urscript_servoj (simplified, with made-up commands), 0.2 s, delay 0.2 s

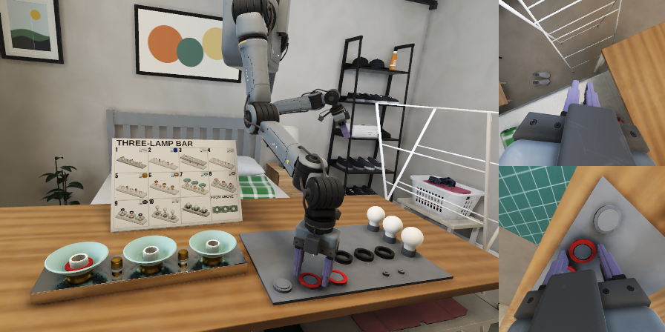R joints 10 7 50 64 11 -75 44, 324 -580 35, 0 0 -100, -97 26 0, 58. L joints -14 10 1 124 -5 -82 4, 438 301 271, 48 13 -87, -4 -98 -17, 14. Torso joints 779. Base. Camera 292 -1194 446, -22 94 -26, 97 24 8
right: servoj([0.1672, 0.1244, 0.8787, 1.1098, 0.1931, -1.3073, 0.7604])
right: rq_move(97)
left: servoj([-0.2443, 0.1683, 0.0241, 2.1654, -0.0905, -1.4284, 0.0666])
left: rq_move(217)
set_torso([0.779])
set_base([0.000, 0.000, 0.0000])

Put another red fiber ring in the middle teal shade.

right: servoj([0.1723, 0.1274, 0.8823, 1.0847, 0.1902, -1.2880, 0.7602])
right: rq_move(135)
set_base([0.000, 0.000, -0.0003])
